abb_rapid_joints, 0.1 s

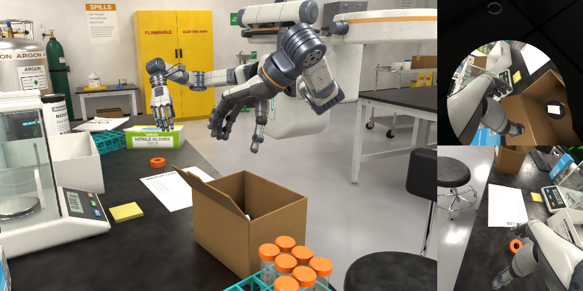R joints 75 49 -58 90 103 -92 -24, 425 -162 948, -27 -10 -96, 33 93 -18, 96, tips 15 -12 123, 21 106 124, 4 106 125, -13 107 122, -28 104 102. L joints 86 67 -32 40 91 -111 -94, 427 495 1049, 30 4 -95, -34 94 -7, 76, tips 15 -1 125, 21 -92 126, 4 -92 125, -13 -93 122, -27 -94 107. Torso joints 506. Camera 691 1105 1249, -32 -90 -30, -94 35 -3
T_ROB_R: MoveAbsJ [74.7,48.6,-58.2,89.8,102.6,-92.3,-24.1], vmax, fine, tool0;
T_ROB_R: g_MoveTo 96.0;
T_ROB_R: Set_thumb [15.0,-12.1,123.1];
T_ROB_R: Set_index [21.1,105.7,124.2];
T_ROB_R: Set_middle [4.0,106.4,125.3];
T_ROB_R: Set_ring [-12.5,106.7,121.6];
T_ROB_R: Set_little [-28.2,104.4,102.2];
T_ROB_L: MoveAbsJ [86.0,66.5,-32.4,40.2,91.1,-111.5,-94.0], vmax, fine, tool0;
T_ROB_L: g_MoveTo 75.9;
T_ROB_L: Set_thumb [15.1,-1.2,124.7];
T_ROB_L: Set_index [21.0,-92.0,125.7];
T_ROB_L: Set_middle [3.9,-92.2,124.9];
T_ROB_L: Set_ring [-12.6,-92.8,121.9];
T_ROB_L: Set_little [-27.4,-93.6,107.3];
Set_torso [506.2];

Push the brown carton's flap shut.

T_ROB_R: Set_thumb [14.9,-12.0,123.1];
T_ROB_R: Set_index [21.1,105.6,124.2];
T_ROB_R: Set_ring [-12.6,106.7,121.6];
T_ROB_R: Set_little [-28.2,104.3,102.2];
T_ROB_L: MoveAbsJ [84.4,67.4,-31.3,43.4,90.6,-106.9,-84.6], vmax, fine, tool0;
T_ROB_L: g_MoveTo 76.0;
T_ROB_L: Set_thumb [15.2,-1.3,124.7];
T_ROB_L: Set_index [21.0,-92.1,125.7];
T_ROB_L: Set_middle [3.9,-92.7,125.7];
T_ROB_L: Set_ring [-12.6,-92.9,121.8];
T_ROB_L: Set_little [-27.3,-93.8,107.2];
